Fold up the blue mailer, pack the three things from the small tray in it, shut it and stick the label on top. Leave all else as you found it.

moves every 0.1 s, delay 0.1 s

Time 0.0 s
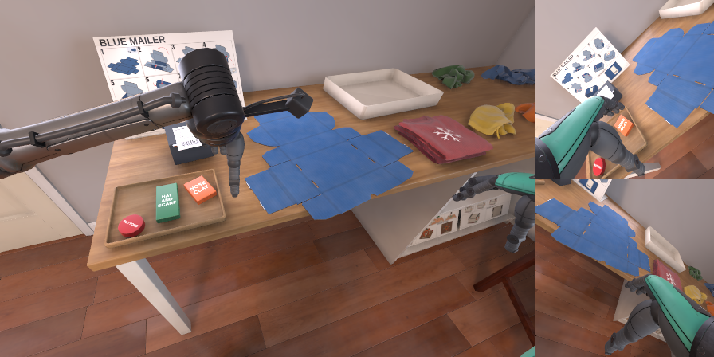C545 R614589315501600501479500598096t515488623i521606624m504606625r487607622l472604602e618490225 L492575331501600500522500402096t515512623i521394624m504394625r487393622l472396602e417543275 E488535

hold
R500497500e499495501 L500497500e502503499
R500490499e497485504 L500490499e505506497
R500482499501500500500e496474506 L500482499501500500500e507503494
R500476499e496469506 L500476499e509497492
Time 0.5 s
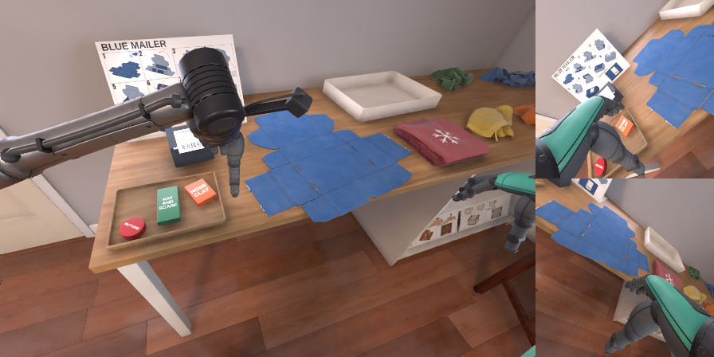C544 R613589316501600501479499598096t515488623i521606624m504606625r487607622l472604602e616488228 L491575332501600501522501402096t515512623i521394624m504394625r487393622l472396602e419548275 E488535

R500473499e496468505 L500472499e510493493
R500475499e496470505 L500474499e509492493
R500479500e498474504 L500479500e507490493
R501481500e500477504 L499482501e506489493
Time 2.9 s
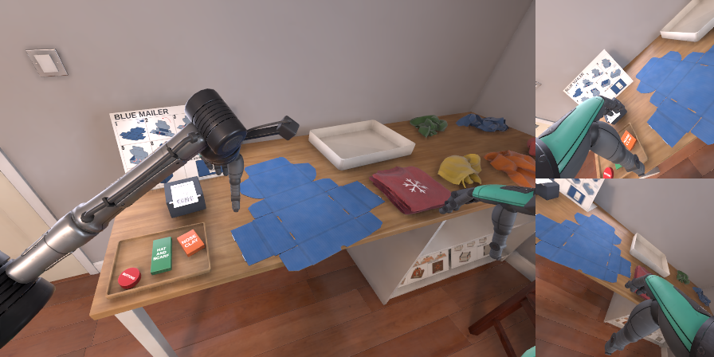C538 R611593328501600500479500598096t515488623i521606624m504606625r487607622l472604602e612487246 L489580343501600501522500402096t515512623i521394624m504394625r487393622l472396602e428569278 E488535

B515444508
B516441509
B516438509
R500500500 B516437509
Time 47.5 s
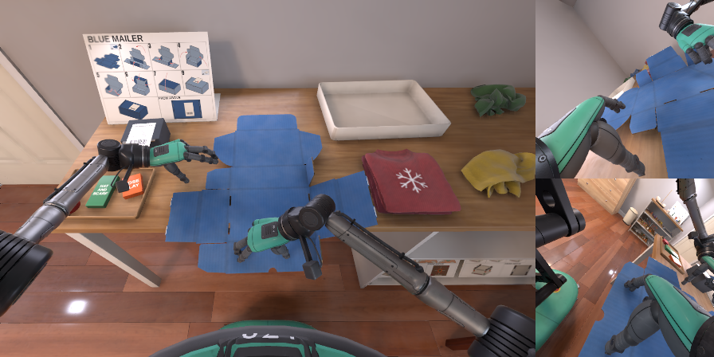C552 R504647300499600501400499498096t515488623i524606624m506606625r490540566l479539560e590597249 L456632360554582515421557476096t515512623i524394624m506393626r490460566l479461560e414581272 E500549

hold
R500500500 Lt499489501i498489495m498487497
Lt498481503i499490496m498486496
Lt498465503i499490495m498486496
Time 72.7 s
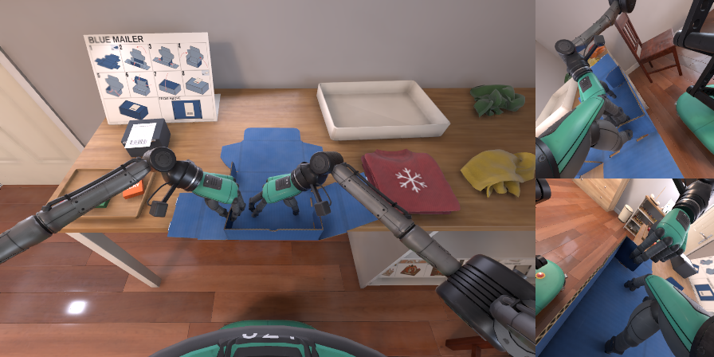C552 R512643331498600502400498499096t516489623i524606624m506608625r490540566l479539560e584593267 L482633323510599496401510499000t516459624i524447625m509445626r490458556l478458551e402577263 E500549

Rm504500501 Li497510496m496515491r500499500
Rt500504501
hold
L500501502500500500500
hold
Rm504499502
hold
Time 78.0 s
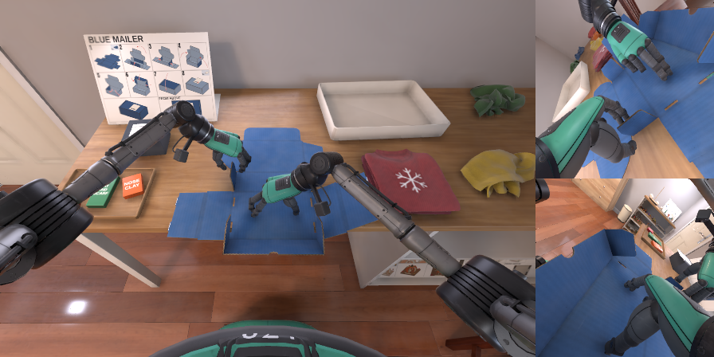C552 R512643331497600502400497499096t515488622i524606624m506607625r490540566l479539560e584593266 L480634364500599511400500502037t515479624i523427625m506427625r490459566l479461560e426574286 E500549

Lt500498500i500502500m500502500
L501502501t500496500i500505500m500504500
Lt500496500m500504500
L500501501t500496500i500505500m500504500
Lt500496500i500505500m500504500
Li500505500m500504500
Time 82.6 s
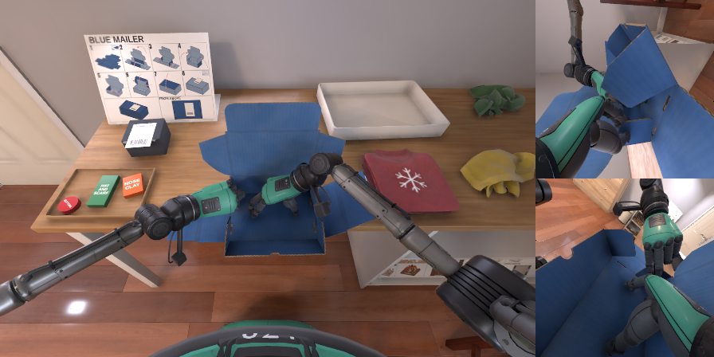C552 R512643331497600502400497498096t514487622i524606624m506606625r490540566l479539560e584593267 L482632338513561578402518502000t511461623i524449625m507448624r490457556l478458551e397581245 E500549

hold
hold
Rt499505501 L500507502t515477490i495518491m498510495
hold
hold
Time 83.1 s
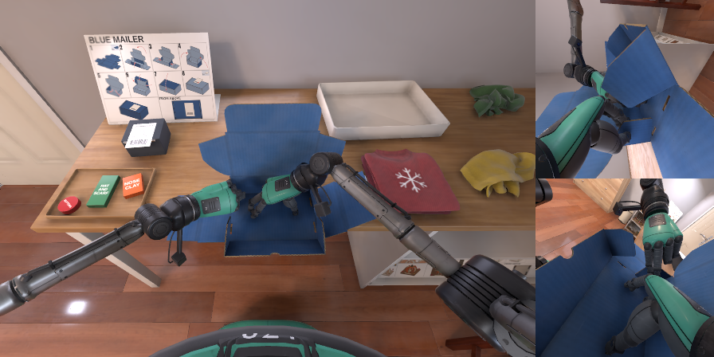C552 R512643331497600502400497498096t514488622i524606624m507607625r490540566l479539560e584593267 L482632338513562578402518502000t513461623i524449625m508448624r490457556l478458551e397581244 E500549

Rt500504501m499492503
Rt500504500
hold
hold
R505501496t500513503i500496501m500492500
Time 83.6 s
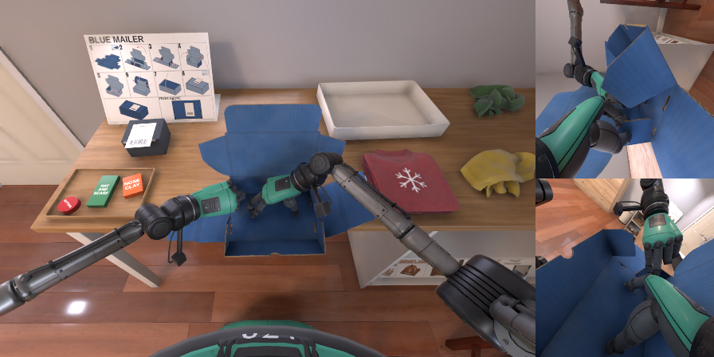C552 R512643331497600502400497497096t515488622i524606624m506607626r490540566l479539560e584593267 L482632338513562578402518502000t513461623i524449625m508448624r490457556l478458551e397581245 E500549

R507484494497501496500t500517503i500490501m500489500 L499508502
R506468495498503498500t501518502i500488501m501488499
R504460496499505500500i500488500m500490499 L499507501
R498460497501512502500t500508500i500489500m500488500
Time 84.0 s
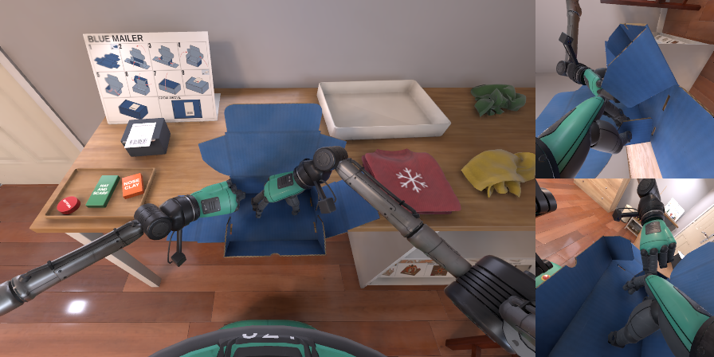C552 R514634327499600500400499500075t515505625i524594626m506595625r490540566l479539560e589591265 L482632338513562577402518502000t514461623i524449625m508448624r490457556l478458551e397581244 E500549

R493463500502520505500t500506500i500489500m500488500 L499506502
R489467502502525508500t500501500i500499500m500498500
R487471504503526508500t501516498i500492500m500492499r500501498l500501498 L500507501
R486474503504527508500t500500499i500497500m500496500r500501500l500501500 Lt514477490m497511494
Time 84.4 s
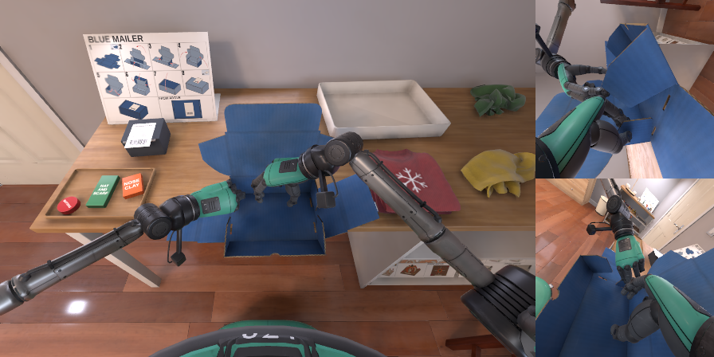C552 R510618327492600505405491530059t515512625i524585626m506585625r490540566l479539560e591593260 L482632338513562577402518502000t514461623i524449625m508448624r490457556l478458551e397581244 E500549

R486474503504527508500t500500499 L499507501
R486474503503527509500i500499500r500500501l500500501
R484475506503526508500t500498500 Lm500509496
R481480513503521506500
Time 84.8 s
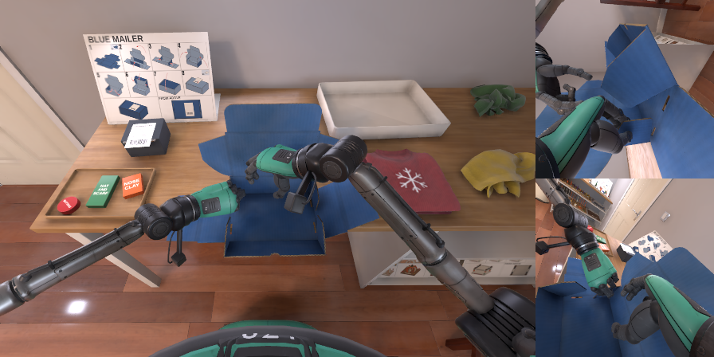C552 R504607328483597515426477563052t515514624i523581626m506580625r490541566l478539560e585598254 L482632338513562577402518502000t515461623i523449625m504448624r490457556l478458551e397581244 E500549

R478486520503516504500
R480492524503511502500 L499507501
R483495525503507501500e480498515
R490498526503504501500e495493518
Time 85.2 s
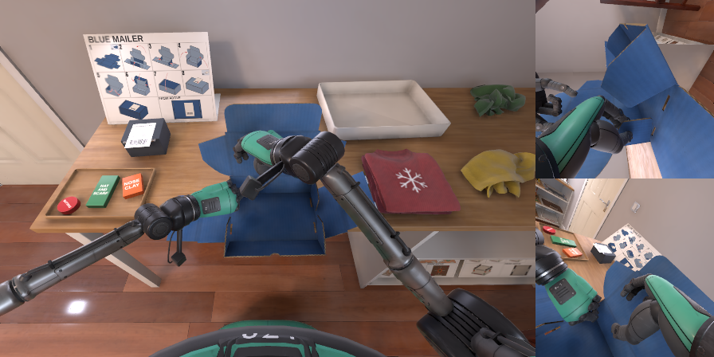C552 R496601337482596523443471577052t515514624i523580626m506580625r490541566l478539560e573600258 L482632338513562577402518502000t515461623i523449625m505448624r490457556l478458551e397581244 E500549

R496500525503502502500e501493516
R500503524503500503500
R500505523504500503500m500501500
R500506523504500503500m500502500
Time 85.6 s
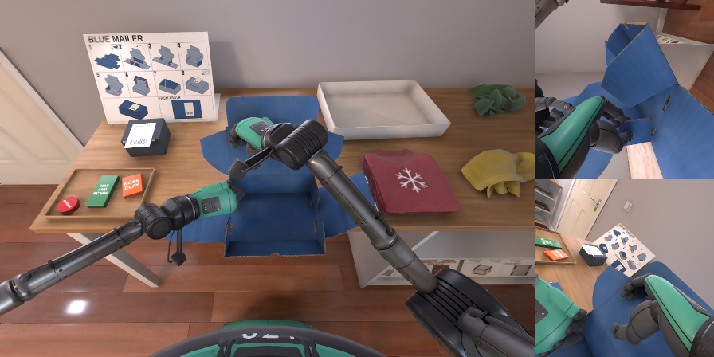C552 R493601347480594528446465576051t515514624i523580626m507579625r490541566l478539560e573597263 L482632338513562578402518502000t515461623i523449625m505448624r490457556l478458551e397581244 E500549

R500506521504500502500
R500504513 L500508499
R500502505501500501500m499504501
Lt511477490m500510494
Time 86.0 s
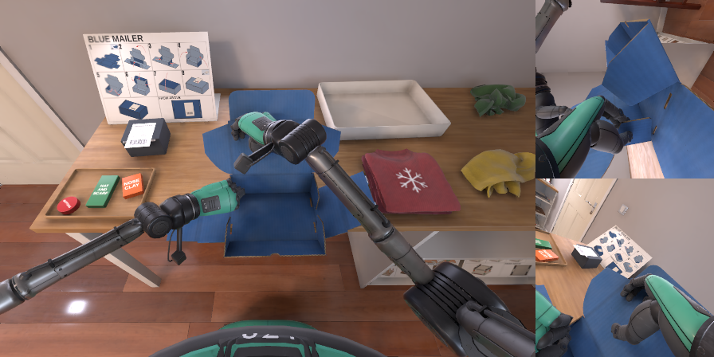C552 R493603354478592532446461575051t515514624i523580626m507578625r490541566l478539560e573597265 L482632338513562578402518502000t515461624i523450625m505448624r490457556l478458551e397581244 E500549

Rm499505501 L499508498
R503502499 L499507498
R516504484498501498500m500505501
R530507468495501497500
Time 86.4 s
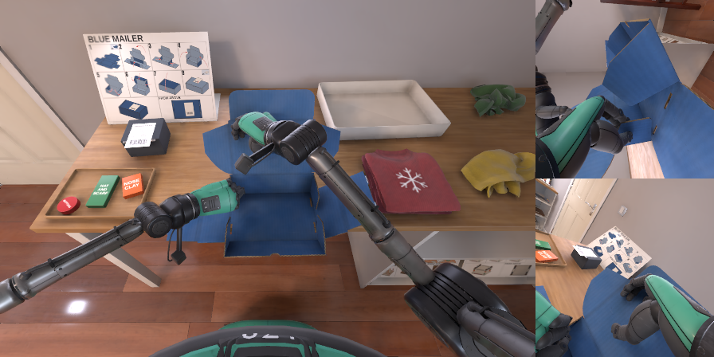C552 R494603353477592532447460575052t515514624i523580626m506581625r490541566l478539560e576597262 L482632338513562577402518502000t515461624i523450625m504448624r490457556l478458551e397581244 E500549

R536509459494501497500
R534510456494501496500
R520514448495501496500m500499500
R505517441495501497500m500497500 L499506500
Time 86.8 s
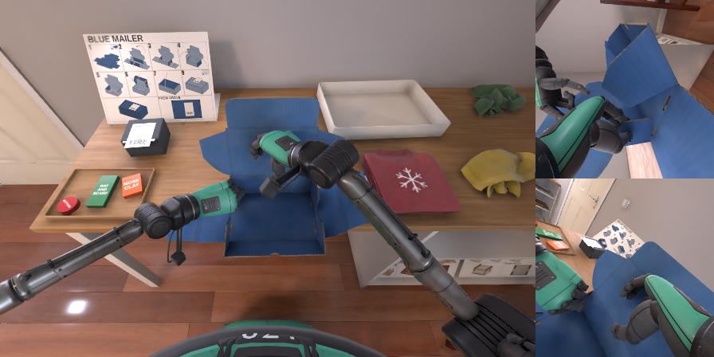C552 R508607335483595526446468578053t515514624i523580626m506583626r490541566l478539560e588599247 L482632338513562577402518502000t515462624i523450625m504449624r490457556l478458551e396581244 E500549

R493518437496501498500
R487520438497502498500 L499506501
R488525445497502498500 L499506501
R491531455m500500499 L499507501
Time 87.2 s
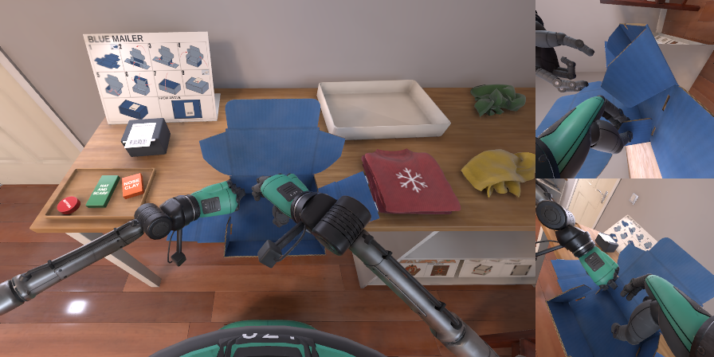C552 R505615308486596522447473580052t515514624i523580626m506581626r490541566l478539560e590600228 L482632338513562577402518502000t515462624i523450625m504449624r490457556l478458551e397581244 E500549

R495537468 Lt510477490
R498539480
R500533497
R500524510
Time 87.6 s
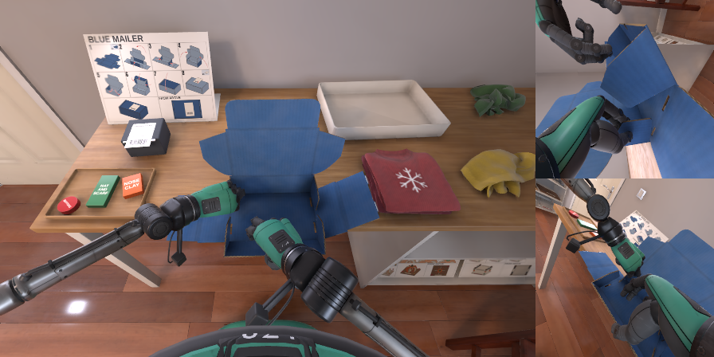C552 R504631296486597521447475581052t515514624i523580626m506581625r490541566l478539560e591598217 L482632338513562577402518502000t515461624i523450625m504449624r490457556l478458551e397581244 E500549

R500514517499502500500
R500506518499504500500
R501498517500506500500 Lt509477491i495518491
R501492515500507500500
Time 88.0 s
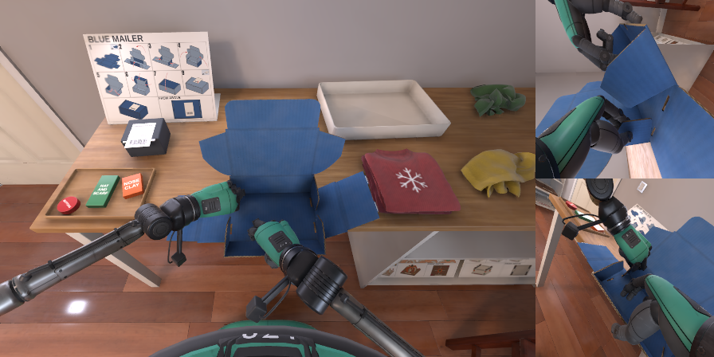C552 R504636303487597521450475583052t515514624i523580626m506581625r490541566l478539560e588601220 L482632338513562577402518502000t515461624i523450625m504449624r490457556l478458551e397581244 E500549

R501489514500508499500
R501490515500509499500t500500501
R502491516500510500500
R502492516500509500500t500502501
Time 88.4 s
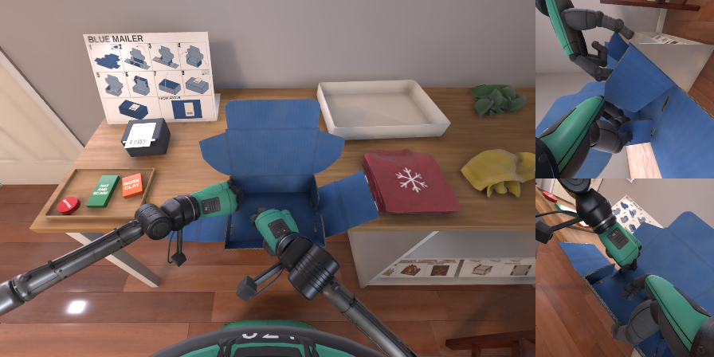C552 R505632309490597523461476589054t515511624i523580626m506581625r490541566l478539560e581603221 L482633338513562577402518502000t515462624i524450625m504449624r490457556l478458551e397581244 E500549

R501494517500509500500e486504507
R501497516500508500500t500505500
R500498511500505500500 L500506500
Rt501507499
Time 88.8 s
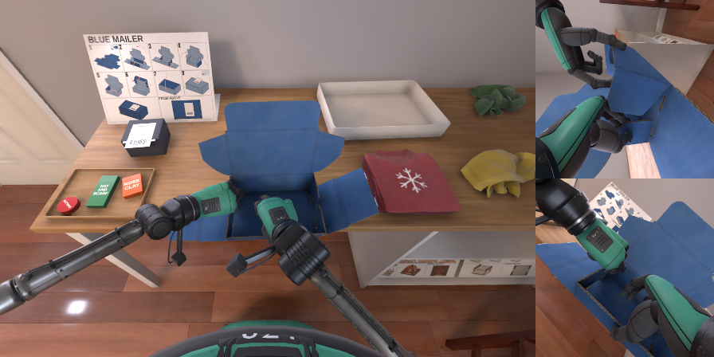C552 R506630315493597524472475593057t514509625i523580626m506581625r490541566l478539560e575605223 L482633338513562577402518502000t515462624i524450625m504449623r490457556l478458551e397581244 E500549

R500500501t502508499 L500506499
Rt502508499 L500506500
Rt502508499 L500507500
Rt502508500
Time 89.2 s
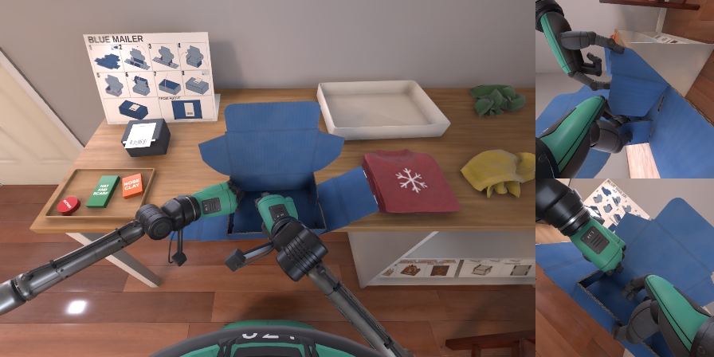C552 R506629315493597524473475593054t514512624i523580626m506581625r490541566l478539560e575605223 L482633338513562578402518502000t515462624i524450625m504449623r490457556l478458551e397581244 E500549

hold
Rt502507500
L499508499500500500500t508480492i495515493m502507497
Rt503507500 L500510499502499500500t508483494i496513494m502506497
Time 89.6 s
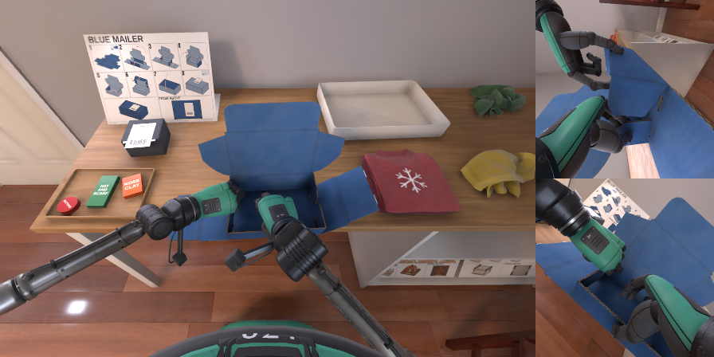C552 R506629315493597524473475593053t514513624i523580626m506581625r490541566l478539560e575605223 L482633338513562578402518502000t515462624i524450625m504449623r490457556l478458551e397581244 E500549

L500512499503499500500t508485495i496512495m501505498
R499500501 L500513499504499500500t507486495i495511495m500503499
L499512499t507487496i496510496
L499512499500500501500t502487495i497505497
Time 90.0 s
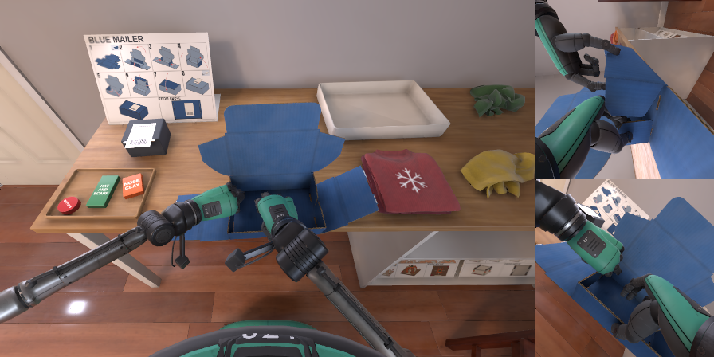C552 R506629315493597524473475593052t515514625i523580626m506581625r490541566l478539560e575605224 L482634339512555583402519501000t514463624i525451625m506449624r490457556l478458551e398583242 E500549

L499511500t502487496i497505498
L500511500t503488496
Rt501505499 L500511500t505490497
Rt501504499 L499511500i499508497
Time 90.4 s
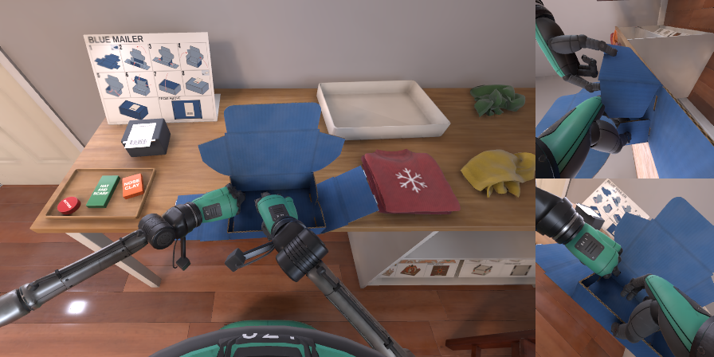C552 R506629315493597524473475593051t516515625i523580626m506581625r490541566l478539560e575605223 L482635338512555582402519501000t512461623i523448626m507448625r490457556l478458551e398583242 E500549

L499512500t504490497i499507497m499504498
hold
Rt500503500
Rt500502500
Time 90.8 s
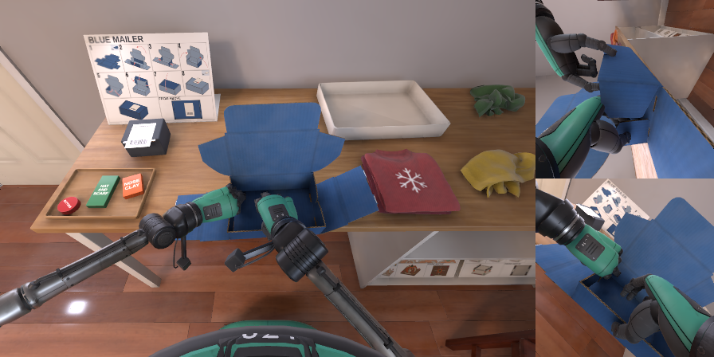C552 R506629315493597524473475593050t516515624i523580626m506581625r490541566l478539560e575605223 L482635338512556582402519501000t511461623i524448626m506447625r490457556l478458551e398583243 E500549

hold
Rt500501500
hold
R500500503t500501500 L499511499
R499500506t500501500 L499512499
R499501508t499500500
R500501509t500501500
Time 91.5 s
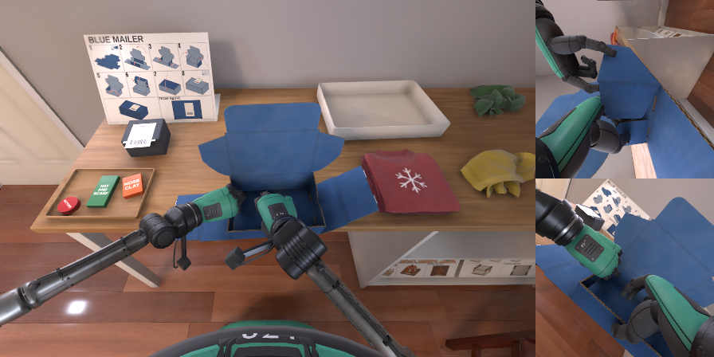C552 R505629317493597524473475593053t515512624i523580626m506581625r490541566l478539560e575605225 L482635339512556582402519501000t511461623i524448626m506447625r490457556l478458551e398583243 E500549

R500500508
R500501507 L499511500
R500501505t499506500 L499512500
R500501504t499507500
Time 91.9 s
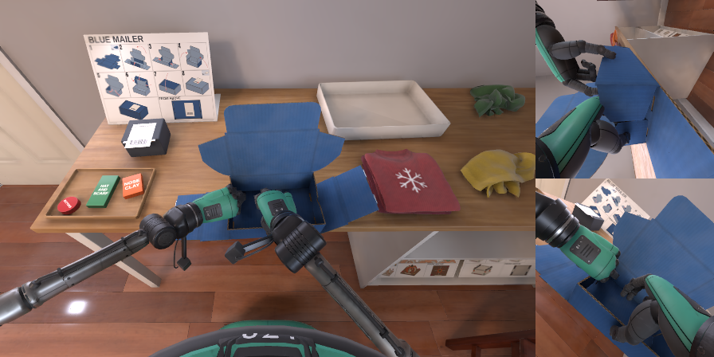C552 R505629318493597523473476593056t516510624i523580626m506581625r490541566l478539560e574605226 L482636339512556582402519501000t510461623i524448626m506447625r490457556l478458551e398583244 E500549

L499512499
Rt499508500
Rt499508500 L499512499
Rt499509500 L499513499
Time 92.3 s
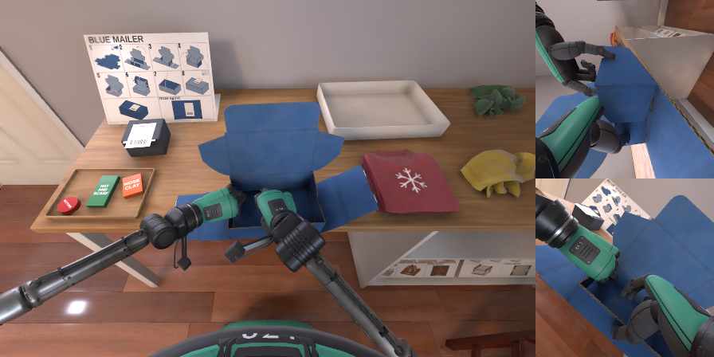C552 R505629319493597523473476593055t515511624i523580626m506581625r490541566l478539560e574605226 L482636339512556582402519501000t510461623i524448626m506447625r490457556l478458551e398582244 E500549

hold
hold
Rt500508499
R500500502 L499512499
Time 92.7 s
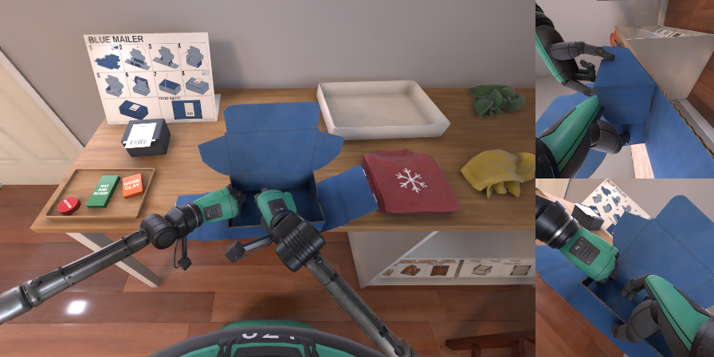C552 R505629319493597523473476593053t515513625i523580626m506581625r490541566l478539560e574605226 L482636339512556582402519501000t510461623i524448626m506447625r490457556l478458551e398582244 E500549

R500492496500495500500
R501483489500488500500
R508476486499483500500 L499512499
R517474487499480500500t500498500
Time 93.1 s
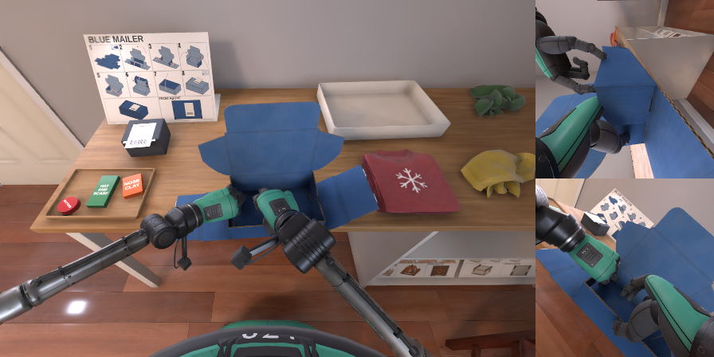C552 R507623314490597522459476588046t515520624i523580626m506581625r490541566l478539560e582603227 L482637339512556582402519501000t510461623i524448626m506447625r490457556l478458551e398582244 E500549

R535476493500477501500t500494501
R551478500501475502500
R556479504501476502500
R553480505501478502500t500498500
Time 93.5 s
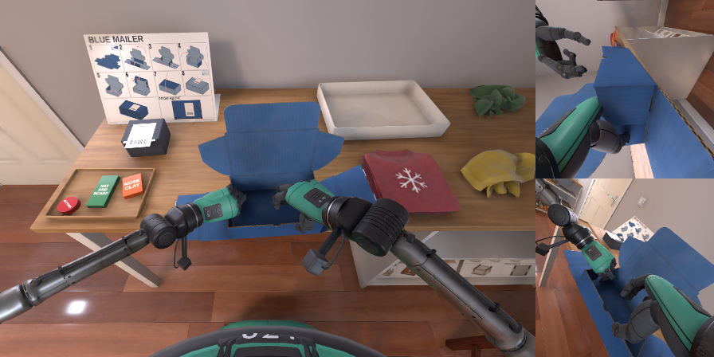C552 R524613312482597518432474569051t515514625i523580626m506581625r490541566l478539560e612585233 L482637339512556582402519501000t510461623i524448626m506447625r490457556l478458551e398582244 E500549

R549482506501480502500e555426508
R547485507500483502500e536439500
R546487508500485502500e517465492
R549491512501485503500e504491488
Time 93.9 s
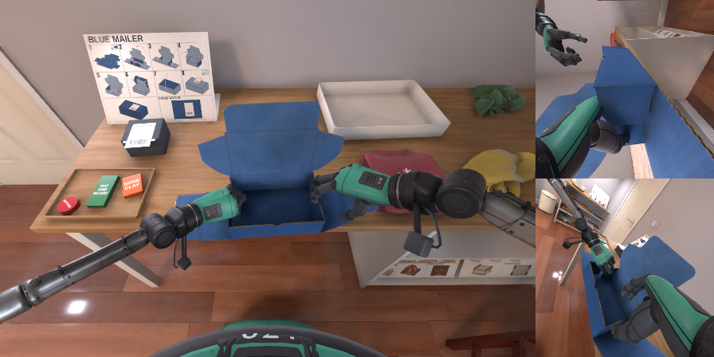C552 R544606314475596514417472548052t515513624i523580626m506581625r490541566l478539560e629561233 L482637339512556582402519501000t510461623i524448626m506447625r490457556l478458551e398582244 E500549

R555497516501485504500e497508491
R558501521501487505500
R558505524501489506500
R556508526501490506500
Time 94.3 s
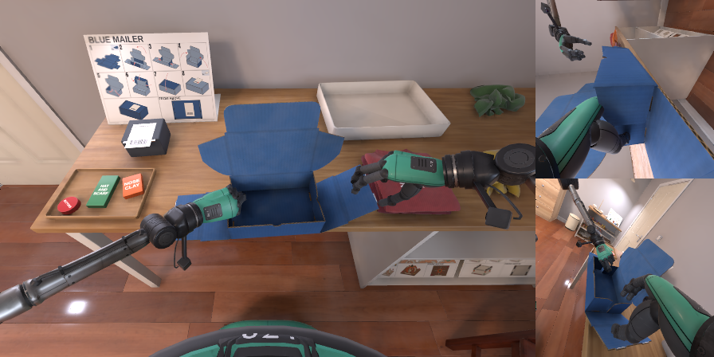C552 R567605322465593511412464530052t515513624i523580626m506581625r490541566l478539560e626566232 L482637339512556582402519501000t510461623i524448626m506447625r490457556l478458551e398582244 E500549

R555510526501491505500
R547517523501492505500
R534528519501494505500
R520537513501496505500
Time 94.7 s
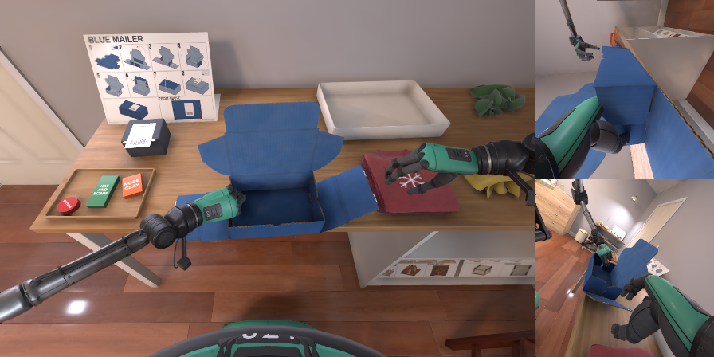C552 R587611331456589509413455520052t515513624i523580626m506581625r490541566l478539560e620573245 L482637339512556582402519501000t510461623i524448626m506447625r490457556l478458551e398582244 E500549

R510542508500498505500
R503533505
R500515503
R500504501
